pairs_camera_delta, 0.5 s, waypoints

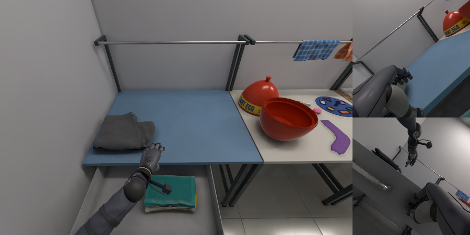R 40 533 589, -15 -2 99, -12 -99 -4, 0, tips 14 43 124, 21 53 126, 4 50 125, -12 51 122, -28 53 109. L -77 190 696, 12 28 95, -19 95 -26, 74, tips 15 -2 125, 21 -92 126, 4 -91 125, -13 -92 122, -27 -93 108. Base. Head 0 42. Camera 1479, 0 -74 -67

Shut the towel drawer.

R: position x=+0 y=-13 z=+15 rotation rx=-0.1 ry=+0.1 rz=+0.0 thumb thumb_x=+0 thumb_y=+2 thumb_z=-1 index index_x=+0 index_y=-3 index_z=-1 middle middle_x=+1 middle_y=-1 middle_z=+0 ring ring_x=+0 ring_y=+1 ring_z=+0 little little_x=+0 little_y=+1 little_z=+0 | L: position x=+0 y=+0 z=+0 grip=+1 thumb thumb_x=+0 thumb_y=-1 thumb_z=+0 index index_x=+0 index_y=+0 index_z=+0 middle middle_x=+0 middle_y=+1 middle_z=+0 ring ring_x=+0 ring_y=+0 ring_z=+0 little little_x=+0 little_y=+1 little_z=+1 | base forward=+0 left=+0 turn_left=+0.0
